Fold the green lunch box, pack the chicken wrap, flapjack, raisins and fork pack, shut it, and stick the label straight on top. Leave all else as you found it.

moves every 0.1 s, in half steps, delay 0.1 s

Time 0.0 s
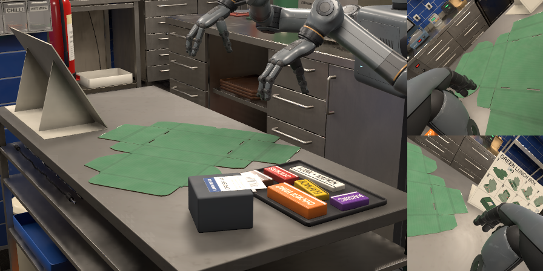C517 R508589747501600500406501467096t517487622i529606624m506607625r482607621e560577834 L552597653499600501595500533096t517513622i529394623m506393625r482393621e645598629

hold
R500496500 L500496500
R500484500e500486500 L500484500e500486500
R500470500e500468500 L500470500e500470500
R502456501e500458500 L502458501e500458500
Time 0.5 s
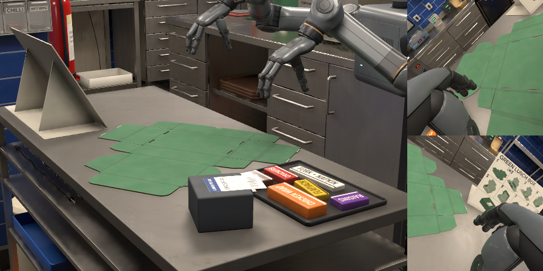C517 R507587747501600500406501467096t517487622i529606624m506607625r482607621e560575834 L552595653499600501595500533096t517513622i529394623m506393625r482393621e645597629

R502448501e499454497 L502448501e496454499
R500454500e499460497 L500454500e498458499
R500460500e500462500 L500458500e498460499
R500466500e500464500 L500466500e500464500
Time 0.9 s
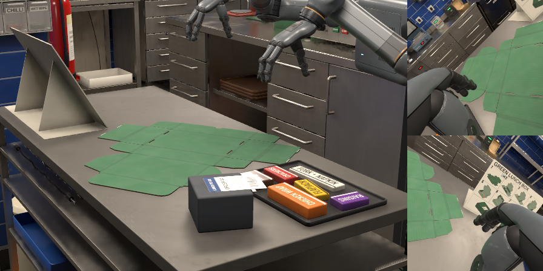C517 R508577747501600500406501467096t517487622i529606624m506607625r482607621e560566833 L552585653499600501595500533096t517513622i529394623m506393625r482393621e645588629

R500464500e500464500 L500464500e500466500
R500466500e500466500 L500466500e500466500
R500466500e500466500 L500466500e500466500
R500466500e500468500 L500466500e500466500
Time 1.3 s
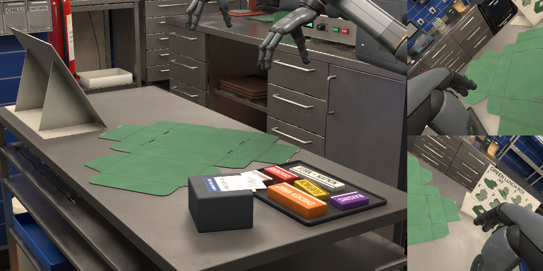C517 R508569747501600500406501467096t517487622i529606624m506607625r482607621e560558833 L552577653499600501595500533096t517513622i529394623m506393625r482393621e644580629

R500466500e500466500 L500464500e502466501
R502462501e502462501 L500462500e502462501
R502462501e501458503 L502462501e502460501
R500470500e503462503 L502470501e506464500
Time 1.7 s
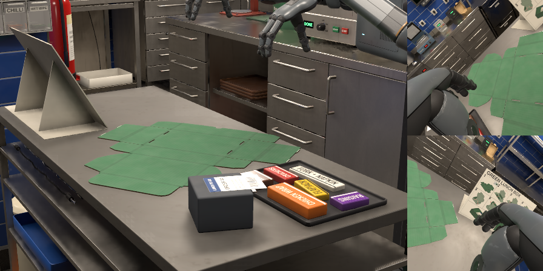C517 R508562747501600500406501467096t517487622i529606623m506607625r482607621e560551833 L552570653499600501595500533096t517513622i529394623m506393625r482393621e645573629

R500484500e501476503 L500484500e506476500
Le502492501
hold
hold
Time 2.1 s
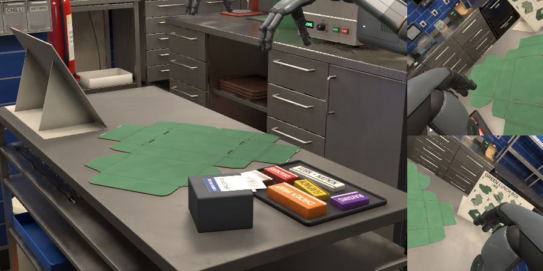C517 R508558747501600500406501467096t517487622i529606623m506607625r482607621e560545834 L552567653499600501594500533096t517513622i529394623m506393625r482393621e646567629

hold
hold
B504500500
B515500499
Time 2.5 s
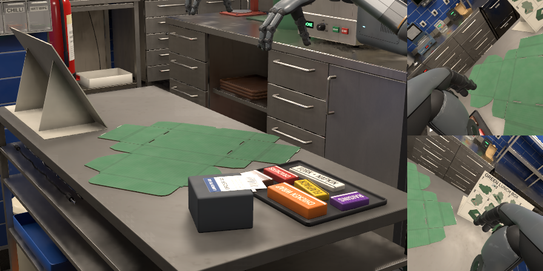C517 R508558747501600500406501467096t517487622i529606624m506607625r482607621e560546834 L552566653499600501594500533096t517513622i529394623m506393625r482393621e645568629

B529500498
B542500497
B551500497
B557500496
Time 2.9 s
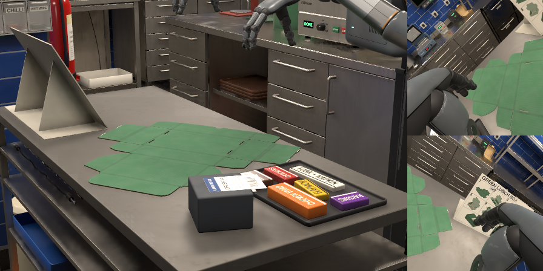C517 R495558743500600500405500468096t517487622i529606624m506607625r482607621e550546831 L539566650499600501595501532096t517513622i529394623m506393625r482393621e635568625

B559500496
B556500496
B549500496
B539500497
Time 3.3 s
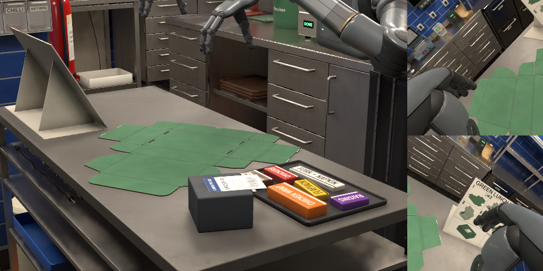C517 R474558737501600500405501468096t517487622i529606623m506607625r482607621e528546824 L516567643499600501595500531096t517513622i529394623m506393625r482393621e610567618

B525500498
B511500500
hold
hold
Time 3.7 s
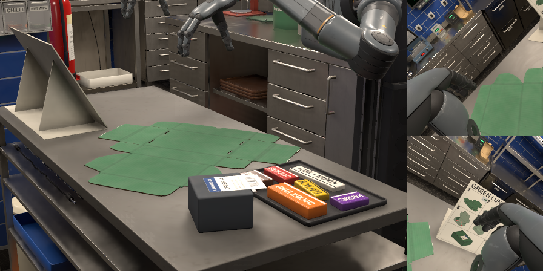C517 R461559734501600500405501469096t517487622i529606623m506607625r482607621e517546821 L504567640500600501595500531096t517513622i529394623m506393625r482393621e597567614

hold
hold
hold
hold
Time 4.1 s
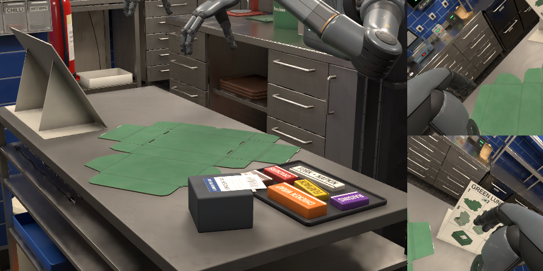C517 R463558734501600500405501469096t517487622i529606623m506607625r482607621e517545821 L505566640499600501595500531096t517513622i529394623m506393625r482393621e598567614

hold
hold
hold
E501501
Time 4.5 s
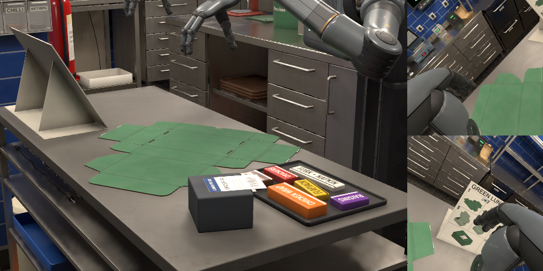C517 R463558734501600500405501469096t517487622i529606623m506607625r482607621e517546821 L505566640499600501595500531096t517513622i529394623m506393625r482393621e598567614

E507512
E517530
E523541
E520535
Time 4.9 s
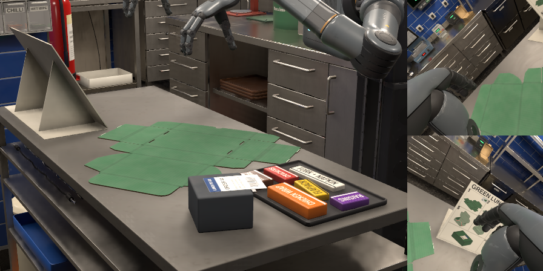C517 R463558734501600500405501469096t517487622i529606623m506607625r482607621e517546821 L505566640499600501595500531096t517513622i529394623m506393625r482393621e598567614

hold
hold
hold
hold
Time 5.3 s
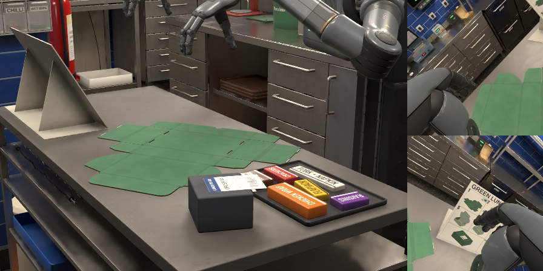C517 R463558734501600500405501469096t517487622i529606623m506607625r482607621e517546821 L505566640499600501595500531096t517513622i529394623m506393625r482393621e598567614

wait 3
Lm500504500
Lm500524498r501516502
Lm500550481r504543493
Li500501500m500554457r505561466
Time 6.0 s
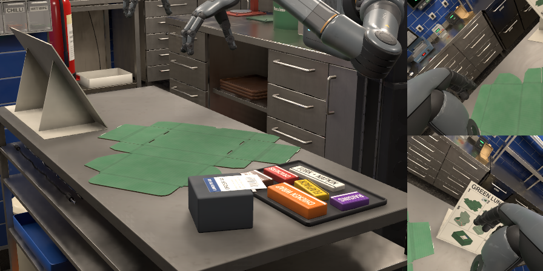C517 R463558734501600500405501469096t517487622i529606623m506607625r482607621e517546821 L505566640499600501595500531096t517513622i529394623m506402625r482397622e598567614

Lm500534458r503546449
Lm500512475r501521459
hold
Lm500501495r500501493
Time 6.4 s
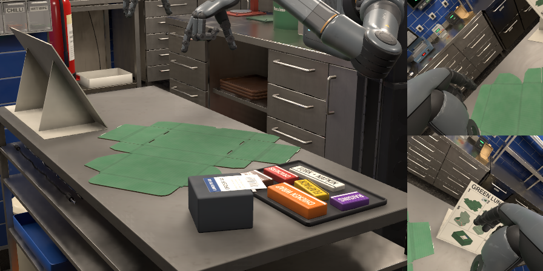C517 R463558734501600500405501469096t517487622i529606623m506607625r482607621e517546821 L505566640499600501595500531071t517513622i529395624m506456580r487460573e598567614

Lr500500495
Rm500496500
Rm500476498r501485501
Rm500450481r504457493
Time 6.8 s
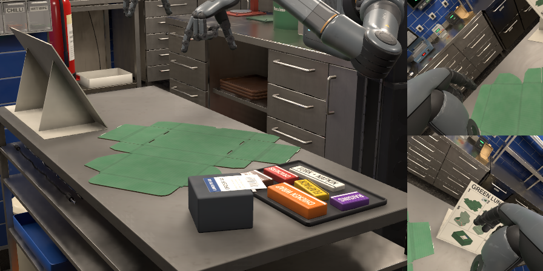C517 R463558734501600500405501469096t517487622i529606623m506606625r482607621e517546821 L505566640499600501595500531071t517513622i529395624m506456576r487460567e598567614

Ri500499500m500446457r505439466
Rm500466458r503453449
Rm500488475r501479459
hold
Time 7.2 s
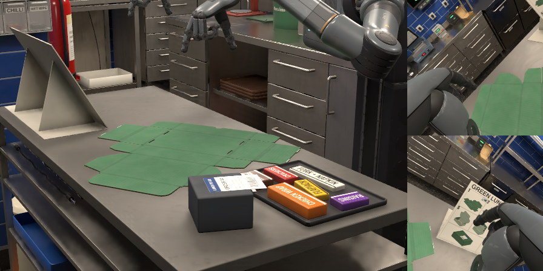C517 R463558734501600500405501469072t517487622i529605624m506546582r487541580e517546821 L505566640499600501595500531071t517513622i529395624m506456575r487460566e598567614

Rm500499495r500499493
R499502497t500501500i499496501r500500496 L501502503500502500500t500498500i500504501
R489526480501496498500t500507502i499488502 L513522521500520500500t500493502i499512502
R478558455501492498500t500512502i499485500 L526548546501546503500t500488502i499516499
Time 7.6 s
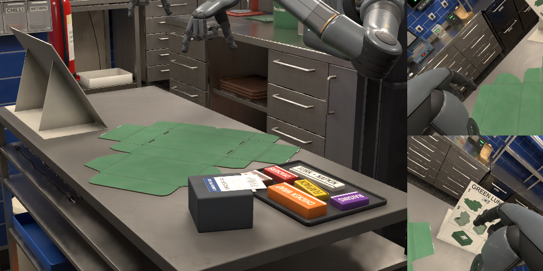C517 R462559734501600500405501469070t517487622i529602624m506544576r487540568e517546821 L505567641499600501596501529069t517512622i529398624m506456575r487460566e598568614

R472578440502490496500t500514501i499493500 L533564560503560503500t500487501i499513496
R472580435502490496500i500496499 L534566561503562503500i499511489
R471580437501490498500 L534566561503562503500i499512486
R472580440501490498500t500497499i500495499m500500499r500500499 L534566563503562503500t500497495i499511489
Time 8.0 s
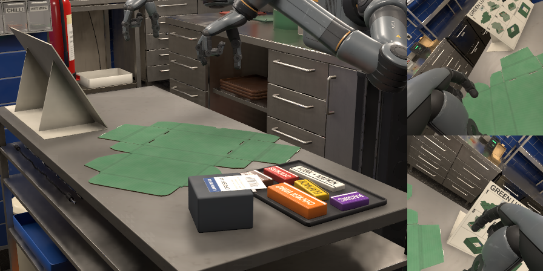C517 R457575721504600502408504462048t517503624i528590624m506544575r487540567e513552812 L512580654497600502599503486044t517498624i527418617m506456575r487460566e608576615

R471580441501488498500t500507501i499487499m500500497r500500498 L535564564501562503500t500492490i500503495
R470582439501488498500t500501499i500501500m500500499r500501500 L535566564503564503500t500488485i500502499
R471582437501490498500m500500501 L534566563503562503500t500489488
R471580437501490498500r500500501e495518437 L532566562503562503500t500497500i500503500m500500499
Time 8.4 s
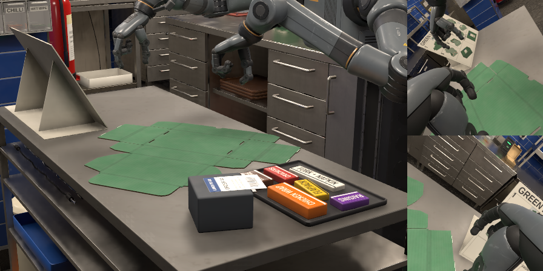C517 R451592708506600503411507454043t517505624i527585624m506544574r487540566e511558800 L519594667496600505582506443030t517487612i527425609m506456575r487460566e616582618

R471578437501490498500 L534564563501562503500t500495503i499509497m500500497r500500498
R472578440501490498500 L533562560501560503500t500499498i500500499m500500499r500500501
R481554459500492500500 L524542541501542503500t500500495i500497501m500500501r500500501
R492520483 L509516515
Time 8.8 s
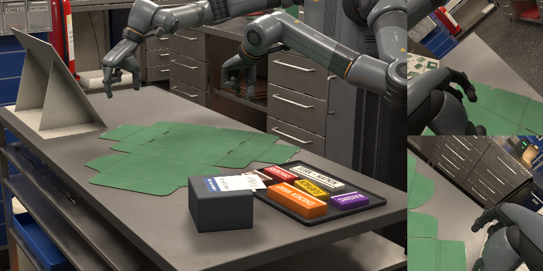C517 R445609695508600505415510448047t517503623i527589624m506544575r487540567e510562784 L526608681496600507550508414023t517482610i526429608m506456574r487460566e616587621

Lt500499499
L502498501500500500500
Lt500498500
R498502499 L500502500
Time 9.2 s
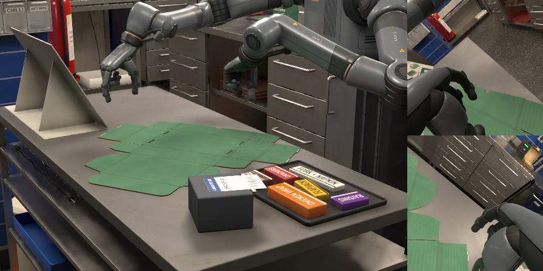C517 R445609695507600505416508447047t517503623i527589624m506544575r487540567e511563782 L527609681496600507547508412024t518482608i526426609m506456575r487460567e616587621

R498526490 L503528499
R500554480 L507562499
R502568475 L510580498
R501564474 L510584498
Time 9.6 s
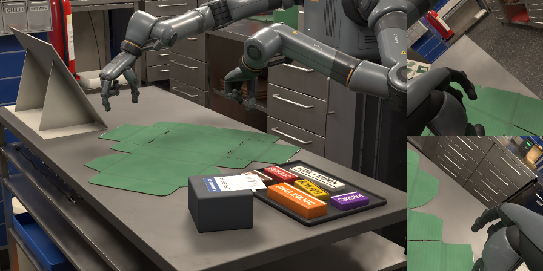C517 R444617692507600505416509447047t517503623i527589624m506544575r487540567e511565779 L528617681496600507547508412024t517481608i526426609m506456575r487460567e618589622

R501554483 L507570499
R501544492 L504554500e513520515
R499536497 L504540502
R500532500 L501534503
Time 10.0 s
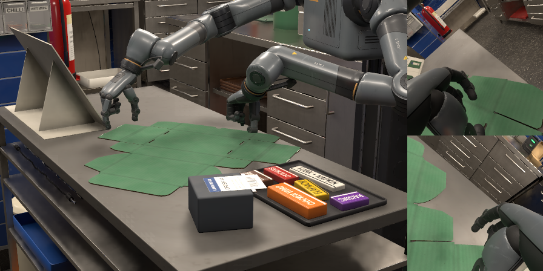C517 R444628689507600505416509447047t517503623i527589624m506544575r487540567e514570774 L529631681496600507547508412024t517481608i526426609m506456575r487460567e623593625

R500520500 L500522500
hold
R500500500
hold
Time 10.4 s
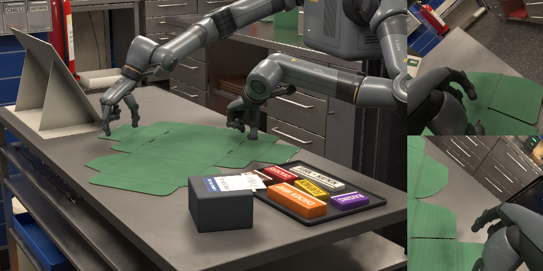C517 R444632689507600505416508447047t517503623i527589624m506544575r487540567e515572773 L529635681496600507547508412024t517481608i526426609m506456575r487460567e624594626

hold
R500502500 L500500500
R500504500 L500502500
R500504500 L500504500
R500504500 L500506500
R500504500 L500506500
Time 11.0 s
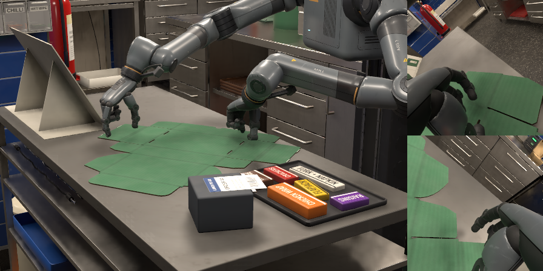C517 R444632689507600505415508447047t517503623i527589624m506544575r487540567e515572772 L529635681496600507547508412024t517481608i526426609m506456575r487460567e624594626

R500504500 L500504500
R500504500 L500504500
R502504501 L502504501
R502504501 L501504503
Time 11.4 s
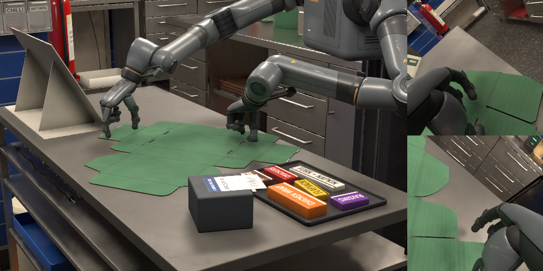C517 R444633689507600505416508447047t517503623i527589624m506544575r487540567e515572772 L529637681496600507547508412024t517481608i526426609m506456575r487460567e624595627

R500504500 L499504502
hold
hold
R500500500
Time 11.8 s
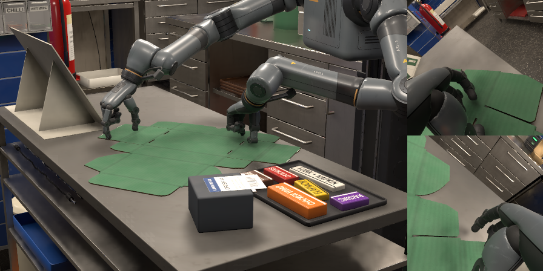C517 R444634689507600505416508447047t517503623i527589624m506544575r487540567e515573772 L529638681496600507547508412024t517481608i526426609m506456575r487460567e624595627

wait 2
L500502500
R500504500 L500504500
L502504501
R500504500 L502504501
R500504500 L500504500
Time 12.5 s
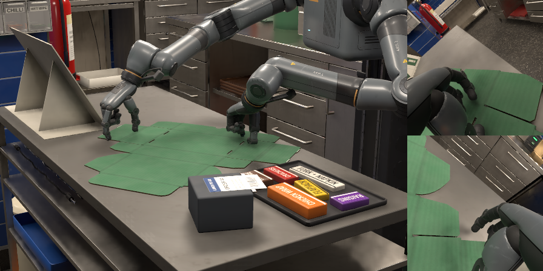C517 R444635688507600505415508447047t517503623i527589624m506544575r487540567e515573772 L529638681496600507547508412024t517481608i526426609m506456575r487460567e624595627

R502506501 L500504500
L500504500
hold
Lt500501500
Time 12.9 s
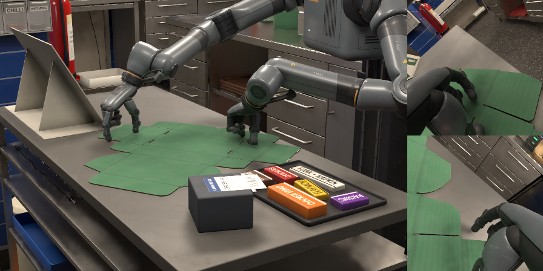C517 R445636689507600505416508447047t517503623i527589624m506544575r487540567e516573771 L529639681496600507547508412024t518481607i526426609m506456575r487460567e624595627

hold
Lt499501500
hold
R500502500 L500504500
R498504499
R498506499
R500506500
R500506500 L501506498
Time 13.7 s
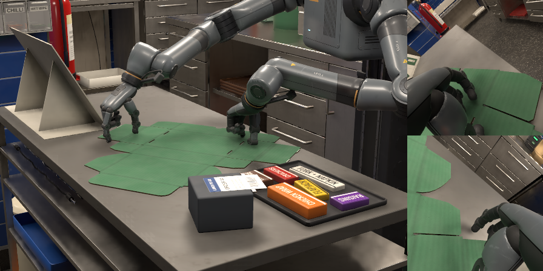C517 R444636688507600504416508447047t517503623i527589624m506544575r487540567e516574771 L529639681496600507547508412024t517482607i526426609m506456575r487460567e624595627

Lt500500501
R500506500501500498500
hold
Lt500501502
hold
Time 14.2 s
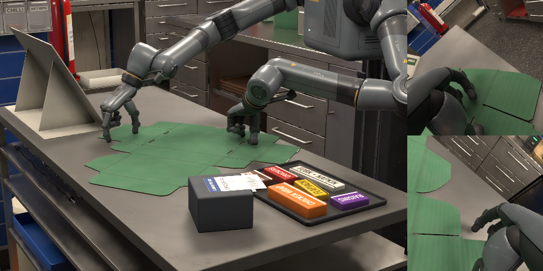C517 R444636688507600504415508447047t517503623i527589624m506544575r487540567e516574771 L529639681496600507547508412024t517481607i526426609m506456575r487460567e624595627

R503506508
R508506517 L498506499
R509506528i500499500 L500504500
R509506534i500498500
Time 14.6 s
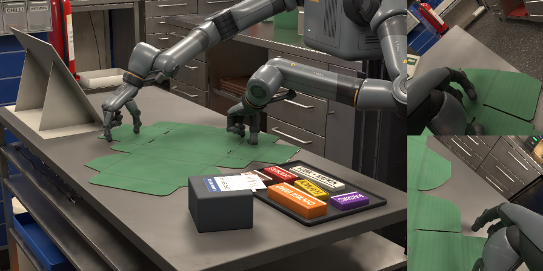C517 R445636690507600504415508447048t517503623i528591624m506544575r487540567e515574774 L529639681496600507547508412024t518481608i526426609m506456575r487460567e624595627

R508506545i500497500 Lt500502501
R509506554503498499500 Lt500502501
R509508559i500496500
R511508559501496498500
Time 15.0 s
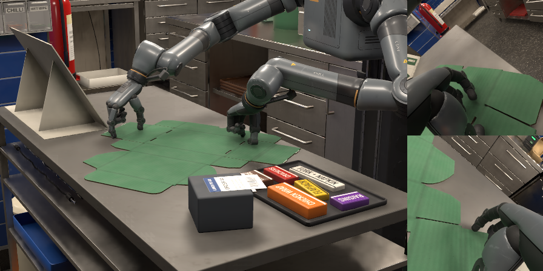C517 R447636698506600504416508446048t517503623i528591624m506544575r487540567e515576784 L529639681496600507547508412024t517482608i526426609m506456575r487460567e624595627

R514508558501496498500
R514508558503496497500i500497500
R514508557503494497500
R516508557502492496500i500496500 Lt499501500
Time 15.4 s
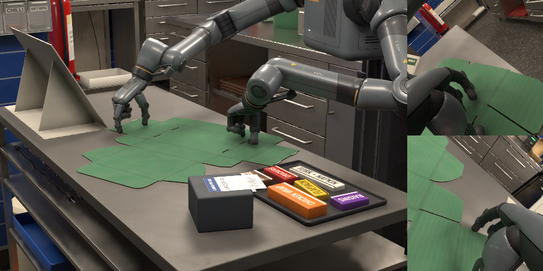C517 R450637710506600504417507444047t517503623i528590623m506544575r487540567e517577797 L529639681496600507547508412025t517482608i526426609m506456575r487460567e624595627

R518508558501492498500
R520508559503490499500 Lt499500500
R521506557503490497500i500497501
R523508556503488497500 Lt500500501
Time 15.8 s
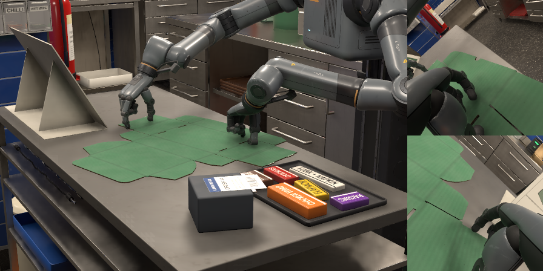C517 R454637723505600504422507438047t517503623i527589623m506544575r487540567e520577809 L529639681496600507547508412025t517482607i526426609m506456575r487460567e624595627

R524508554503488497500
R526508555503486497500
R526508555502486496500 Lt501500501
R529508554502484496500
